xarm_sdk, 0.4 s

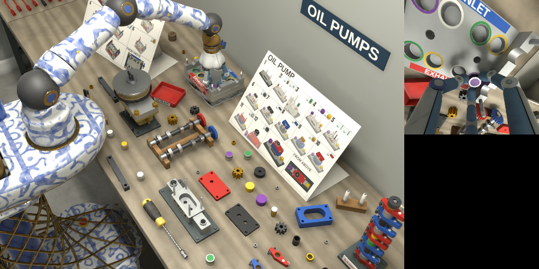R 665 26 76, 0 -7 -100, -1 -100 7, 26, tips 0 -15 146, 21 12 146, -21 12 147. Base. Camera -84 -1035 1236, 37 56 -74, 84 -55 1
arm.set_servo_cartesian([664.9, 26.3, 76.0, 175.8, 0.2, -0.6])
arm.set_gripper_position(156)
arm.move_thumb(0.0, -15.4, 146.5)
arm.move_index(21.0, 11.7, 146.4)
arm.move_middle(-20.6, 11.7, 146.8)
base.move(0.0, 0.0, 0.0)

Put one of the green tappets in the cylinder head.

arm.set_servo_cartesian([661.0, 21.3, 118.4, 175.8, 0.1, -0.4])
arm.set_gripper_position(164)
arm.move_thumb(0.0, -15.4, 146.3)
arm.move_index(21.3, 12.0, 146.4)
arm.move_middle(-21.7, 12.7, 146.9)
base.move(-0.1, 0.0, 0.0)
